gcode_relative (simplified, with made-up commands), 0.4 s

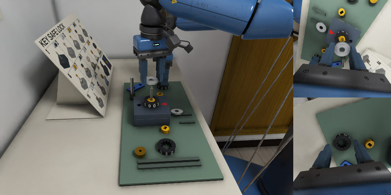R 453 -198 53, 0 0 -100, 5 100 0, 59. L 522 -5 158, 0 -1 -100, 96 26 0, 40. Base. Camera 576 501 426, -7 -83 -55, -100 7 1

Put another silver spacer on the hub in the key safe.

T2 G91 G1 X-0.5 Y0.5 Z-28.8 A0.0 B0.0 C0.0 S27.7
